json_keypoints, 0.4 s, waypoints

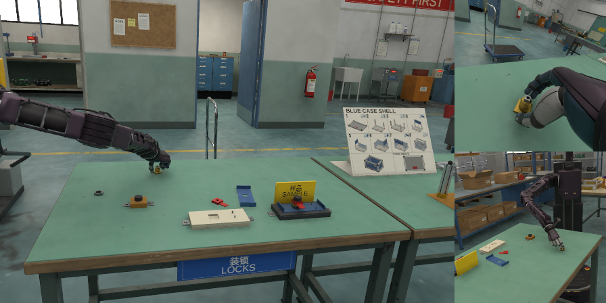R 639 -121 22, 11 43 -90, 99 6 16, 34, tips 13 16 104, 20 62 106, 5 63 105, -8 34 56, -18 33 50. Base. Camera -58 -1227 504, 66 69 -30, 73 -68 5
{"arm": {"points": [625.5, -172.3, 129.7, 612.3, -122.8, 17.8, 666.0, -119.4, 26.3], "thumb": [12.9, 15.6, 104.5], "index": [19.8, 62.4, 105.6], "middle": [5.3, 63.1, 105.2], "ring": [-8.4, 33.6, 55.6], "little": [-18.2, 32.6, 50.0]}, "base": [0.0, 0.0, 0.000]}

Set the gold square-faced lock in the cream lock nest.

{"arm": {"points": [603.3, -120.6, 135.9, 614.1, -120.6, 13.3, 665.9, -115.6, 30.0], "thumb": [13.1, 15.5, 104.4], "index": [19.8, 62.4, 105.7], "middle": [5.5, 63.2, 105.2], "ring": [-8.5, 33.7, 55.8], "little": [-18.0, 32.5, 50.0]}}
